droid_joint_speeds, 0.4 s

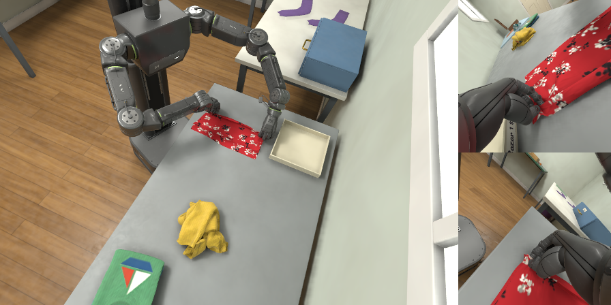R joints 72 27 -88 109 93 -57 -34, 370 54 812, -1 2 -100, -33 94 2, 0, tips 13 38 102, 16 49 105, 4 49 105, -10 45 103, -23 46 92. L joints 87 34 -104 62 125 -45 -50, 642 157 812, 1 -2 -100, -47 88 -3, 0, tips 14 -41 100, 24 -44 104, 4 -48 104, -10 -44 102, -24 -45 92. Torso joints 623. Base. Camera 1001 -535 1797, -33 43 -84, 68 73 10

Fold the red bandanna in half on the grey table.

[0.16, 0.20, 0.10, 0.11, 0.20, -0.12, -0.04, 1.00, 0.000, 0.000, 0.000, 0.000, 0.000, 0.000, -0.001, -0.002, -0.001, 0.000, -0.003, -0.002, 0.000, 0.000, 0.000, 0.14, -0.11, 0.01, 0.01, -0.04, 0.00, 0.24, 1.00, 0.000, 0.000, 0.000, 0.000, 0.000, 0.000, 0.000, 0.003, 0.000, 0.000, 0.000, 0.000, 0.002, 0.003, 0.000, 0.005, 0.000, 0.000, 0.000]
